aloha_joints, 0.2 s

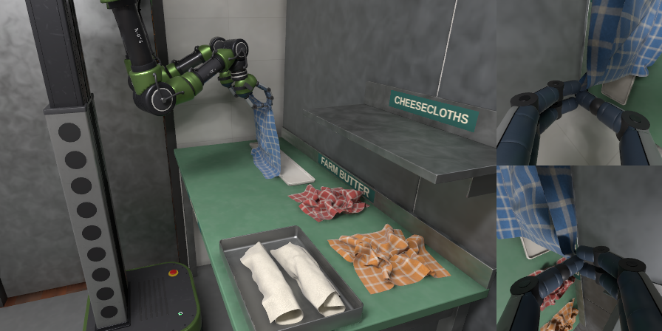R joints -24 5 112 -4 -108 22, 567 -58 1111, 76 0 -64, 64 1 76, 0, tips 0 -4 141, 12 5 144, -12 6 144. L joints -6 0 118 -1 -108 6, 566 182 1112, 77 0 -64, -64 -1 -77, 0, tips 0 5 141, 12 -7 144, -12 -8 144. Torso joints 818. Base. Camera 104 -1257 1393, 28 88 -39, 95 -31 -1
[-0.111, 0.001, 2.054, -0.021, -1.879, 0.111, 0.00, 0.000, 0.005, 0.141, 0.012, -0.007, 0.144, -0.012, -0.008, 0.144, -0.425, 0.086, 1.953, -0.076, -1.878, 0.389, 0.00, 0.000, -0.004, 0.141, 0.012, 0.005, 0.144, -0.012, 0.006, 0.144, 0.818, 0.000, 0.000, 0.000]

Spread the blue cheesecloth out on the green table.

[-0.112, -0.041, 2.036, -0.009, -1.883, 0.117, 0.00, 0.000, -0.006, 0.135, 0.012, 0.004, 0.139, -0.012, 0.002, 0.140, -0.434, 0.047, 1.935, -0.053, -1.883, 0.408, 0.00, 0.000, 0.008, 0.135, 0.012, -0.005, 0.140, -0.012, -0.003, 0.140, 0.818, 0.000, 0.000, 0.000]
